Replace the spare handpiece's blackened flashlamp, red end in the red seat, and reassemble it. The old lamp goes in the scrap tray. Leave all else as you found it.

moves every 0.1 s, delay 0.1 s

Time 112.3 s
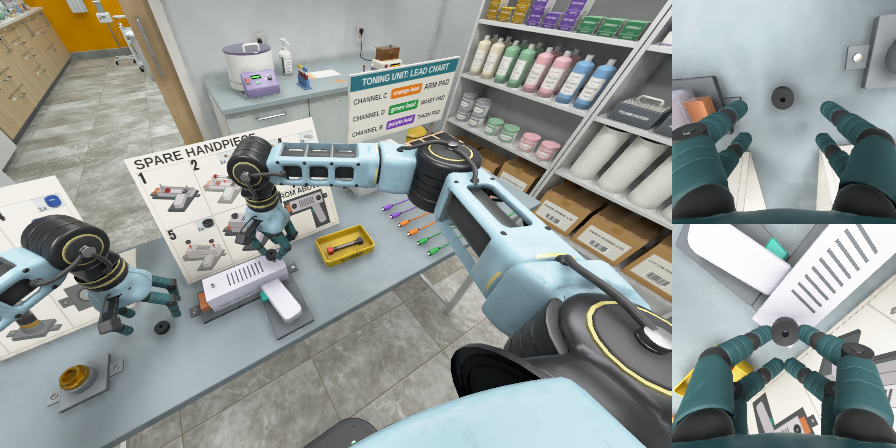C546 R468611338500600500405500532020t518483631i519519631m481508628r481492628e544556328 L409621305500600500408500460068t519542631i519458631m481458631r481542631e387567231

R500499500
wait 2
R501499499
Lt500494500i500506500m500506500r500494500
Lt500488500i500512500m500512500r500488500
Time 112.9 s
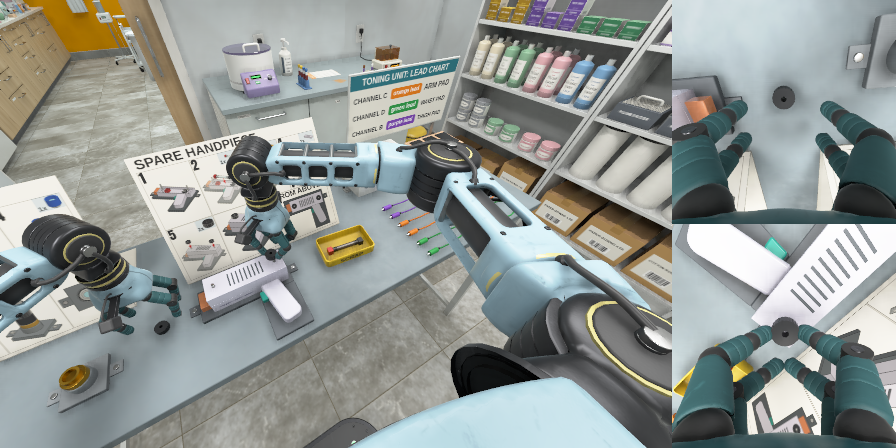C546 R468611338500600500405500532020t518483631i519519631m481508628r481492628e544556328 L409621305500600500408500460067t519541631i519458631m481458631r481542631e387567231

Lt500488500i500512500m500512500r500488500
Lt500488500i500512500m500512500r500488500
Lt500496499i500505499m500505499r500495499
Lt500485496i500523494m500523494r500477494
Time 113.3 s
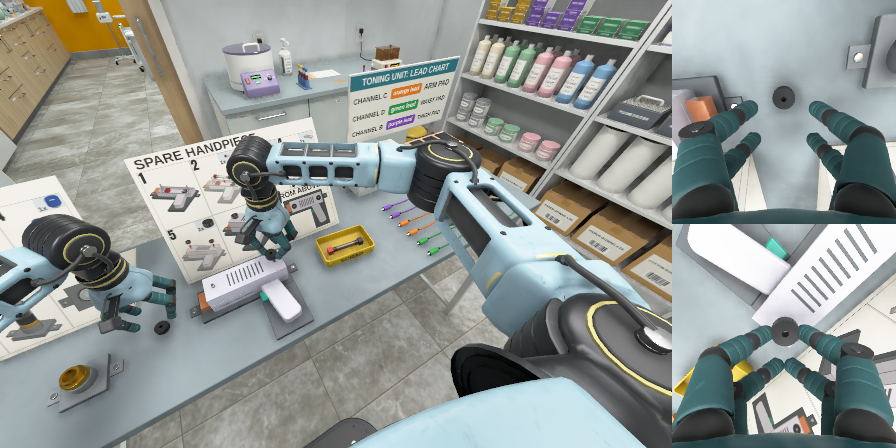C546 R468610338500600500405500532020t518483631i519519631m481508628r481492628e544556327 L409621305500600500408500460042t519528631i519470631m481470631r481530631e387567231

Lt500498500i500504500m500503500r500497500
Lt500485496i500521494m500521494r500479494
Lt500503502i500495502m500495502r500505502
Lm500495502r500505502
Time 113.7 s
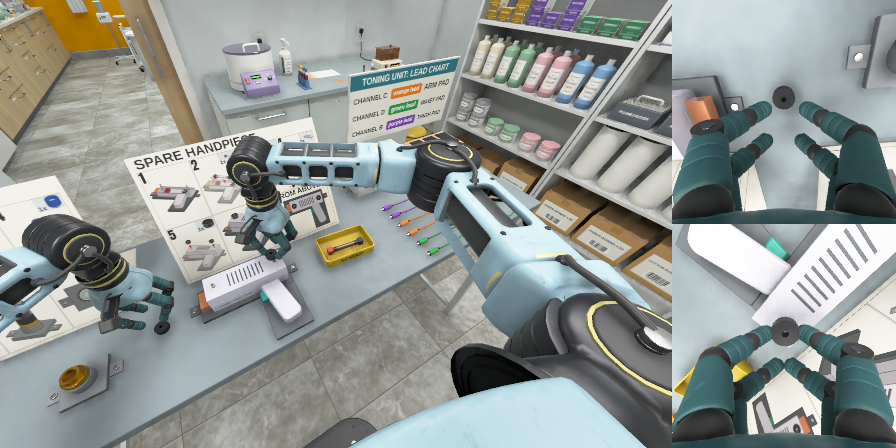C546 R468610338500600500405500532020t518483631i519519631m481508628r481492628e544556327 L409621305500600500408500460015t519517629i519486628m481486628r481514628e387567231

Li500490503
hold
hold
hold
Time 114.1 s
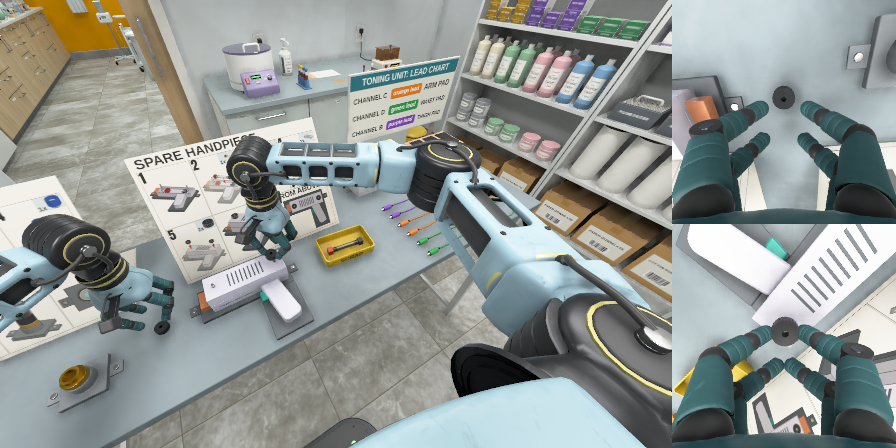C546 R468610338500600500405500532020t518483631i519519631m481508628r481492628e544556327 L409621305500600500408500460031t519524631i519477631m481477631r481523631e387567231

L501506500
L501512501
Ri499489496 L501517500
Ri499489496 L500517500
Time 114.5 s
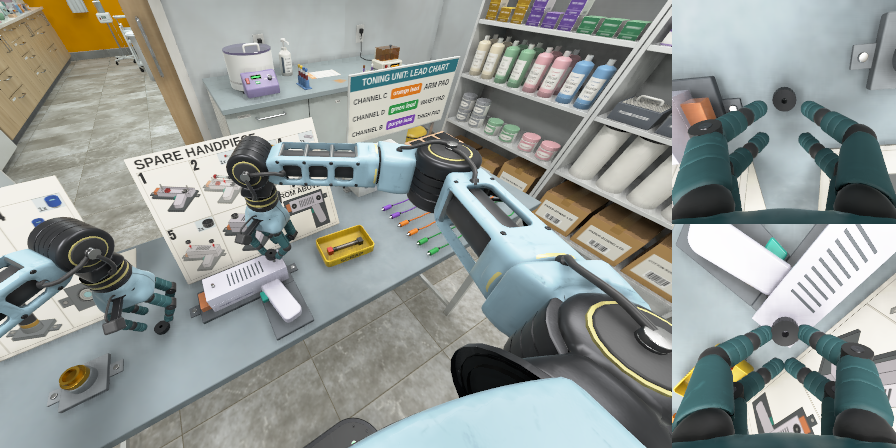C546 R468610338500600500405500532020t518483631i519519631m481508628r481492628e544556327 L409625305500600500408500460031t519524631i519476631m481476631r481524631e387568231

Ri499489496 L500516499
Rt501506499i499489497 L500513499
Ri499490497
Ri499490497 L501503499
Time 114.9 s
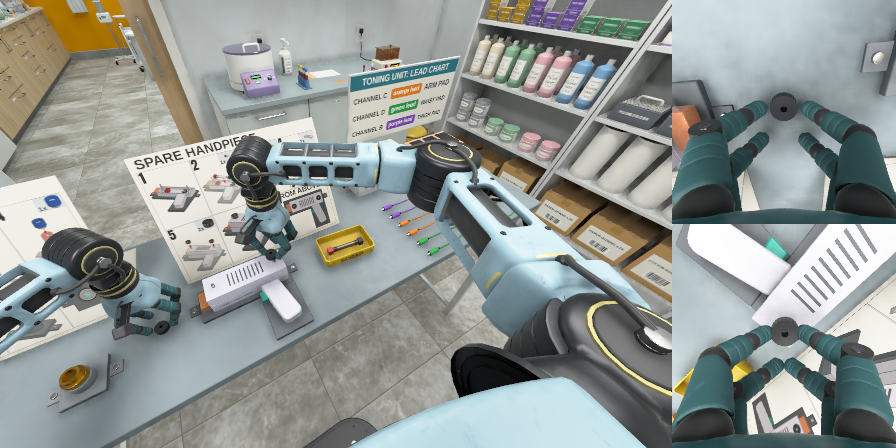C546 R468610338500600500405500532020t519482631i519519631m481508628r481492628e544556328 L409629305500600500408500460031t519524631i519476631m481476631r481524631e387570231

Rt500507498i499490497
Ri499490497
Ri499490497
Ri499490497
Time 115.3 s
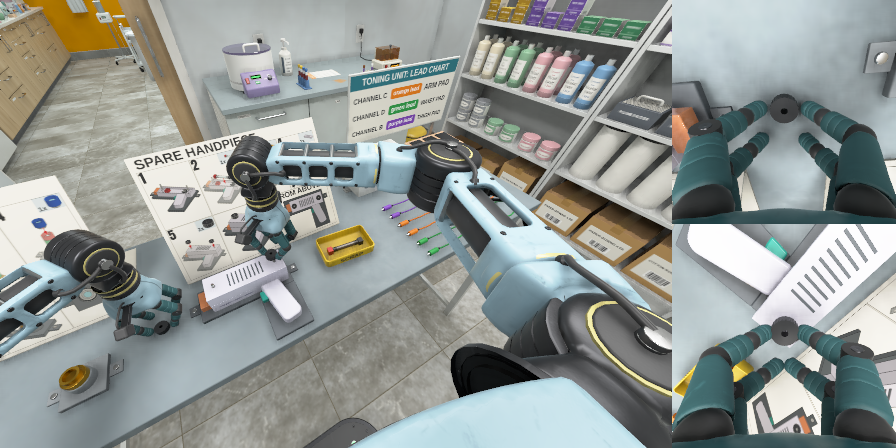C546 R468610338500600500405500532020t519483631i519519631m481508628r481492628e544556327 L409629305500600500408500460031t519524631i519476631m481476631r481524631e387570231

Ri499490497 Lt500495500i500505500m500505500r500495500
Ri499490497
Ri499490497 Lt500495500m500505500r500495500
Lt500495500i500505500m500505500r500495500
Lt500499500i500502500m500505500r500495500
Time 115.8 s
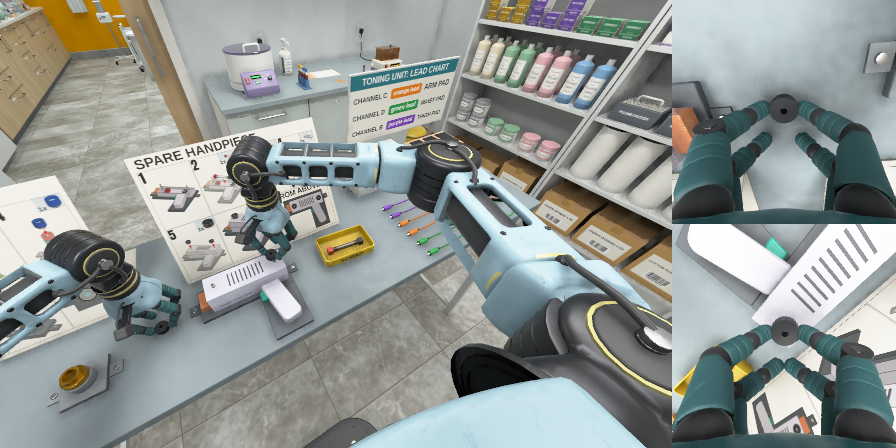C546 R468610338500600500405500532020t519483631i519519631m481508628r481492628e544556327 L409629305500600500408500460023t519519631i519480631m481481631r481519631e387570231

Lt500497499i500504499m500503499r500497499
Lt500493497i500511496m500509496r500491496
Lt500488495i500518493m500515493r500485493
L501494500500501500500t500487495i500520492m500516493r500484493
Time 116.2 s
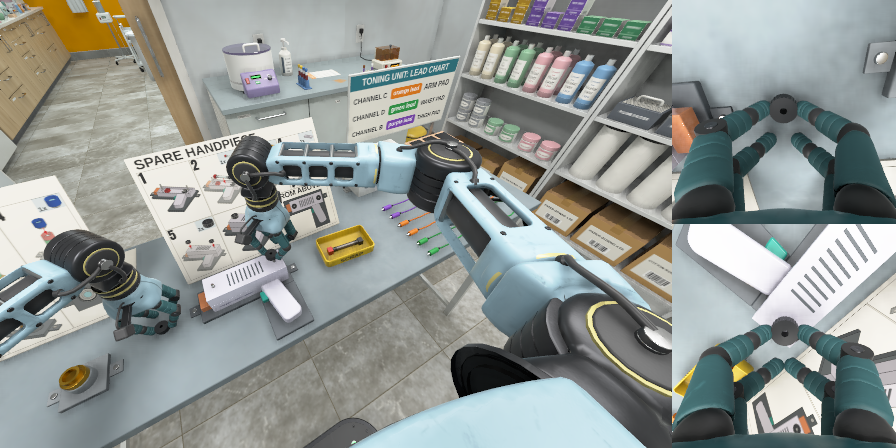C546 R468610338500600500405500532020t519483631i519519631m481508628r481492628e544556327 L409629305500600500408500460020t519517631i519481631m481487629r481513629e387570231

L503484501500503500500i500521492
L511471506500509500500t500488496
L523460513500519500500r500493497
L538456522500527500500
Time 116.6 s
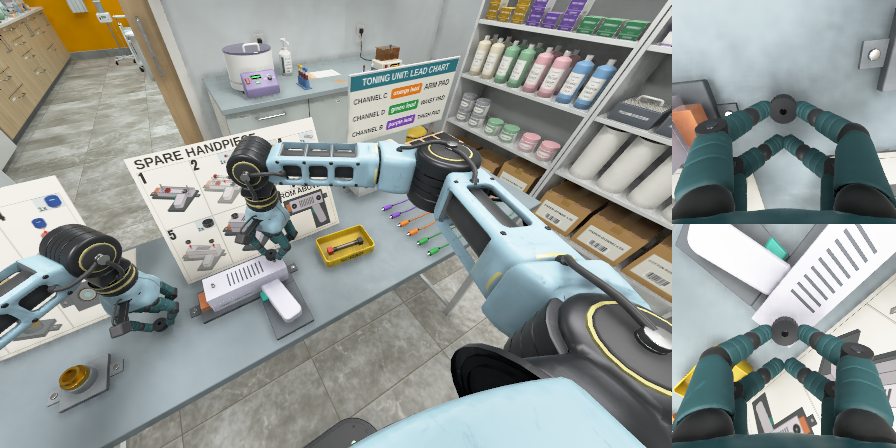C546 R468610338500600500405500532020t519483631i519519631m481508628r481492628e544556328 L412621307500600500405500469019t519517630i519482631m481494627r481506627e388567234

L550458529500533500500
L556467532500534500500
L556477532500532500500
L547489526500526500500
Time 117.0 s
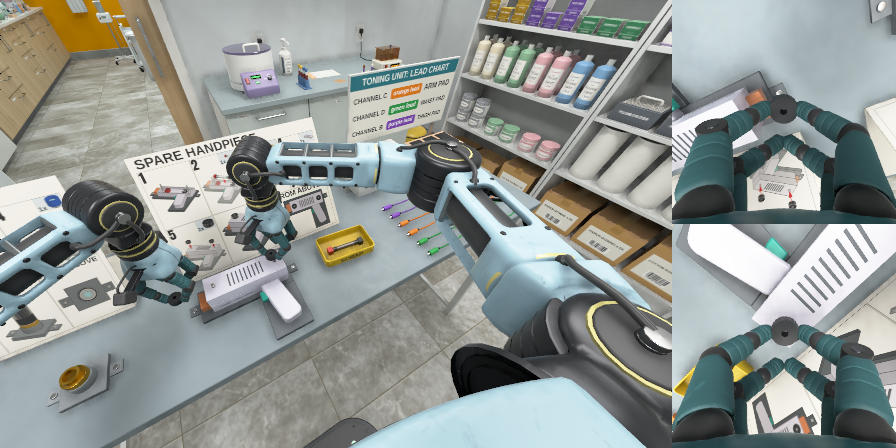C546 R468611338500600500405500532020t519483631i519519631m481508628r481492628e544556327 L429609317500600500400500507019t519517630i519482631m481494627r481506627e397563248

L532501518501517500500
L518507509501509500500
hold
L502503500
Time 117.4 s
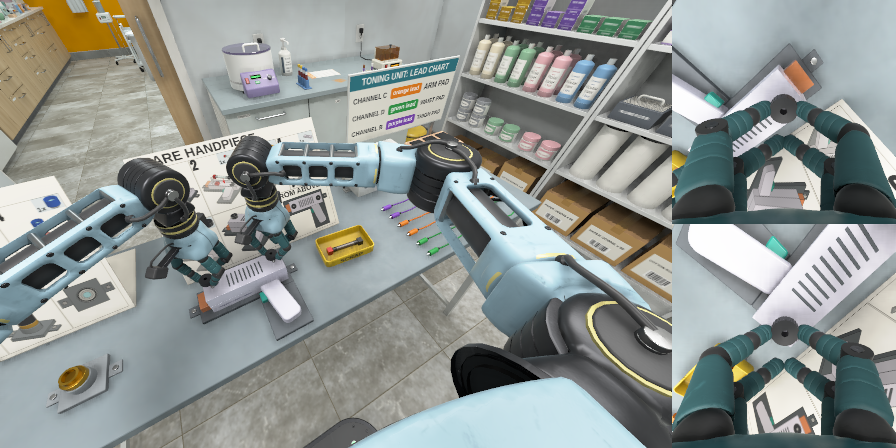C546 R468610338500600500405500532020t519483631i519519631m481508628r481492628e544556327 L438610322500600500403500522019t519517630i519482631m481494627r481506627e403562254

hold
hold
hold
R502502499500501500500 L500502498
R502504499 L500504498
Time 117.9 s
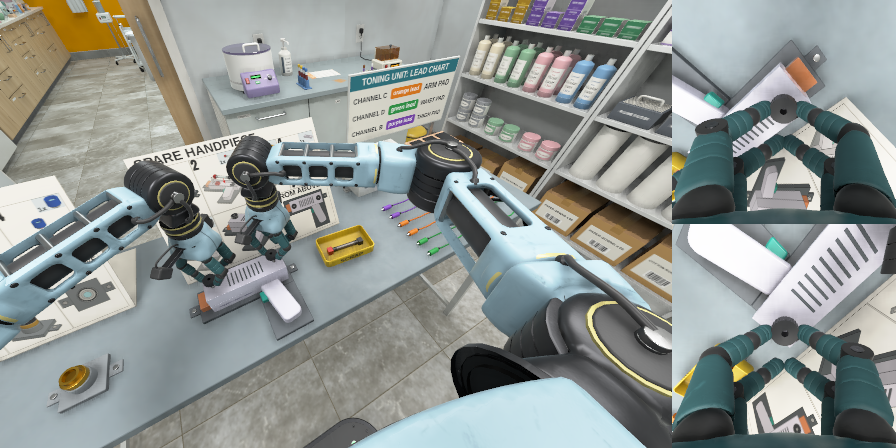C546 R468610338500600500405500532020t519483631i519519631m481508628r481492628e544556327 L438611322500600500403500522019t519517630i519482631m481494627r481506627e403563254

R502507499 L500507498
R501507499 L500507498500501500500
hold
hold
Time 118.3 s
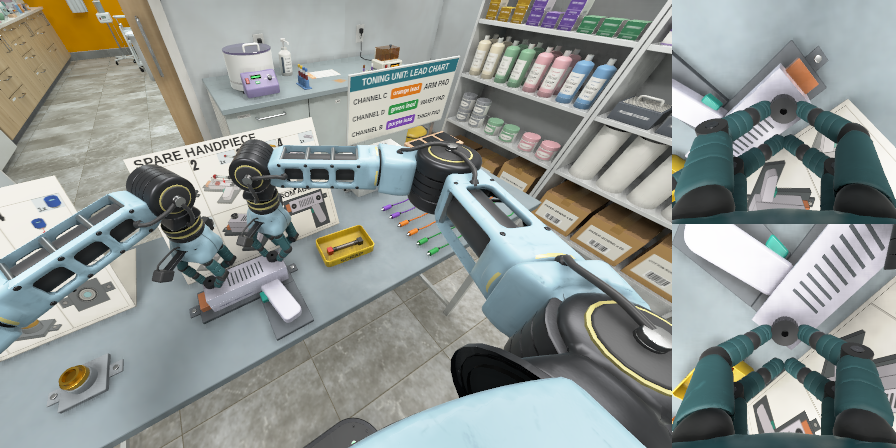C546 R468613338500600500405500532020t519483631i519519631m481508628r481492628e544557327 L438613322500600500403500523018t519517631i519482631m481494627r481506627e402564253

hold
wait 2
R502501498498511501500 L502499498503511499500
R504501497495524503500 L503499497506524498500
R507501495493544504500e515502501 L505499495507543496500
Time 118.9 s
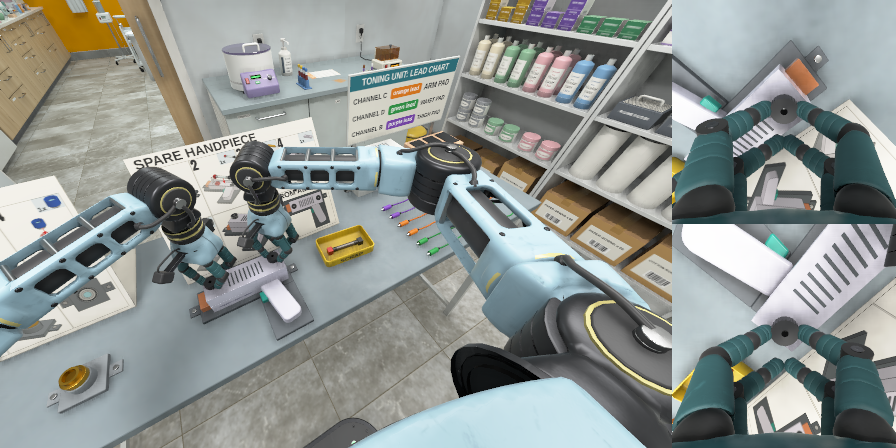C546 R468613338499600499407500538020t519483631i519519631m481508628r481492628e545557327 L438613321500600502404500529018t519517631i519483631m481494627r481506627e401564252

R509501493494559505500t500508497i500488496m500498499r500502499 L507499493507558496500
R508501490496569504500t500509497i500486495m500497499r500504499 L507499491504569496500
R506500488499573502500t500510496i500484494m500495498r500505498 L506499490502573498500
R503500487500574499500t500511496i500482493m500493497r500507497 L504500490500574500500
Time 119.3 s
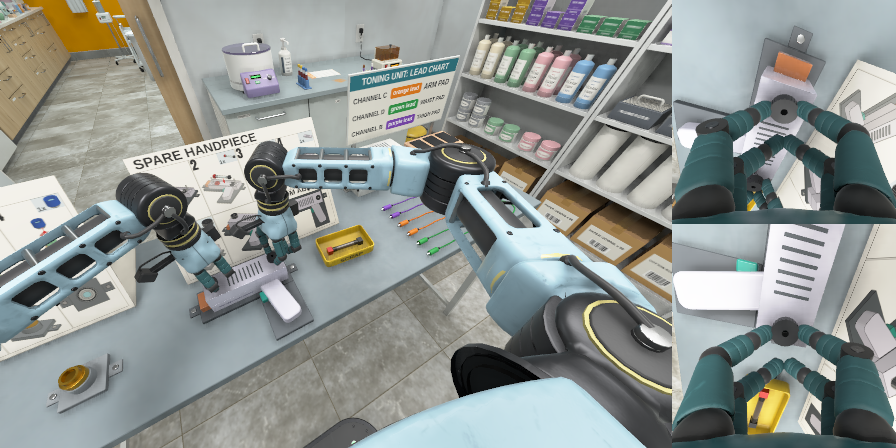C546 R471613335491600497460500592020t518483631i519519631m481507628r481493628e552558328 L440613319509600505452500587018t519517631i519483631m481494627r481506627e399564250

R501499486500574497500t500513495i500480492m500492496r500508496 L502500489500573502500
R497499486499574496500i500479492m500491496r500508496 L500500489500573503500
R495499488498573495500m500492496 L498500489501574504500
R493499489496574495500 L496500489503574505500
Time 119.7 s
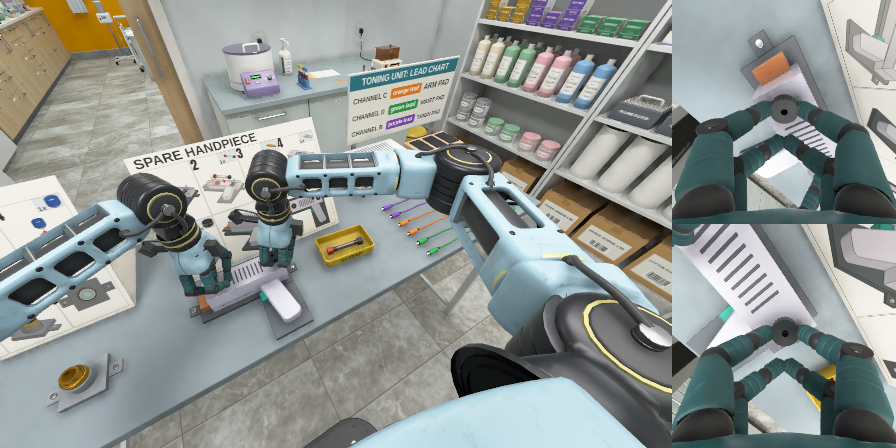C546 R471613332494600502534500594019t518484631i519519631m481506627r481494627e550558328 L441613316507600498524500597018t519517631i519483631m481494627r481506627e399562251

R491498491495573495500 L494501490504574505500
R489498494494574496500 L492501492506574504500
R489498496494574497500 L491501493506574503500
R489499499494574499500 L490501495507574502500
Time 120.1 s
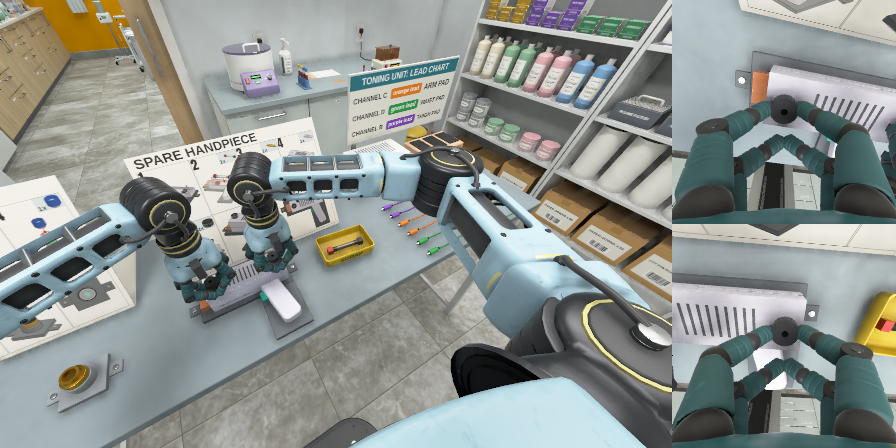C546 R468613329500600498593500536019t518484631i519518631m481506627r481494627e544559327 L439613313500600500589500545018t519517631i519483631m481494627r481506627e396561248

R489499501495573500500 L489501498506573501500
R490499503495573501500e498502499 L489500501506573499500
R491499505497574502500 L490500503504574498500
R493499507498574502500 L491500506503574498500
